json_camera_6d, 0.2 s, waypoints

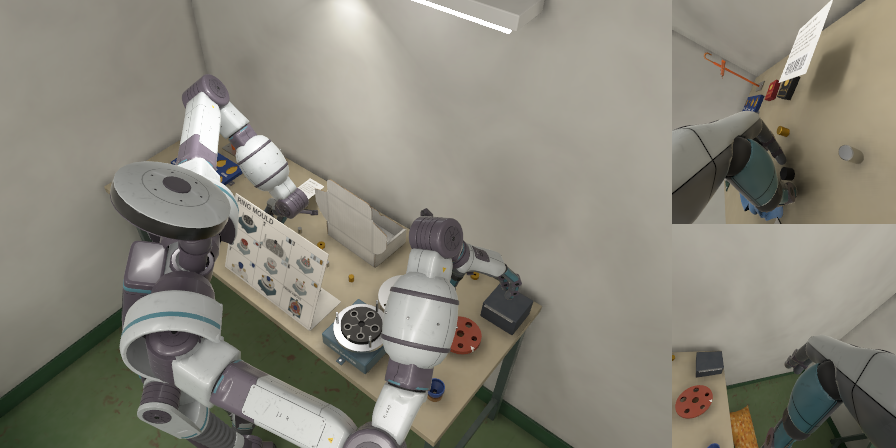R 324 153 1373, 4 69 73, 100 -8 2, 119, tips 21 -14 152, 30 130 154, 6 130 155. L -247 12 2238, -37 73 58, 33 68 -65, 18, tips 21 -31 153, 23 -85 154, 9 -55 93. Base. Camera 2440, -4 -69 -72
{"right": {"position": [0.324, 0.153, 1.373], "rotation": [-0.071, -0.723, 0.687, 0.996, -0.082, 0.016], "gripper": 0.119, "thumb": [0.021, -0.014, 0.152], "index": [0.030, 0.130, 0.154], "middle": [0.006, 0.130, 0.155]}, "left": {"position": [-0.247, 0.012, 2.238], "rotation": [0.871, 0.051, 0.489, 0.326, 0.685, -0.652], "gripper": 0.018, "thumb": [0.021, -0.031, 0.153], "index": [0.023, -0.085, 0.154], "middle": [0.009, -0.055, 0.093]}, "base": [0.000, 0.000, 0.000]}

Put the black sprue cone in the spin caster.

{"right": {"position": [0.324, 0.153, 1.373], "rotation": [-0.071, -0.723, 0.687, 0.996, -0.083, 0.016], "gripper": 0.119, "thumb": [0.021, -0.014, 0.152], "index": [0.030, 0.130, 0.154], "middle": [0.006, 0.130, 0.155]}, "left": {"position": [-0.247, 0.010, 2.234], "rotation": [0.871, 0.051, 0.489, 0.326, 0.685, -0.651], "gripper": 0.018, "thumb": [0.022, -0.032, 0.153], "index": [0.022, -0.085, 0.154], "middle": [0.009, -0.055, 0.093]}, "base": [0.000, 0.000, 0.000]}
